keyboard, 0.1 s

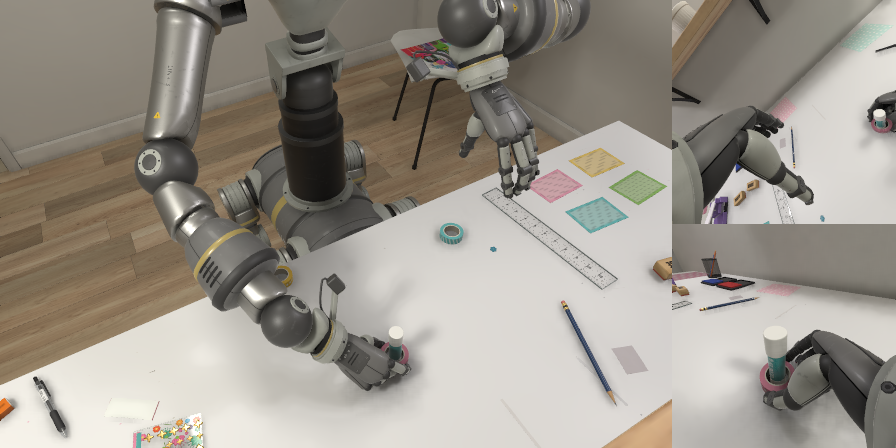R 52 699 385, 47 77 43, 67 1 -75, 28, tips 13 11 105, 13 65 106, 5 38 53, -8 36 47, -18 35 43. L 185 428 517, 0 100 0, -47 0 88, 81, tips 13 10 103, 18 -89 104, 3 -90 105, -11 -90 102, -24 -88 86. Camera 711, -4 71 70, 100 6 0

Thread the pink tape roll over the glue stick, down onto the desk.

R> x1
